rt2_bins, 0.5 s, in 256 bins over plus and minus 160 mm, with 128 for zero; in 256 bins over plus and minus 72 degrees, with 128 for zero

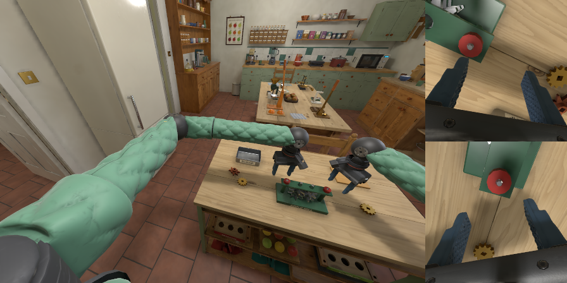R 718 -388 955, 1 1 -100, 86 51 1, 62. L 713 -148 958, 0 1 -100, -25 97 1, 62. Base. Camera 148 21 1499, 77 25 -58, 31 -95 -1

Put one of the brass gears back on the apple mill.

0 140 51 96 128 129 122 111 135 217 91 128 128 121 111 128 128 128
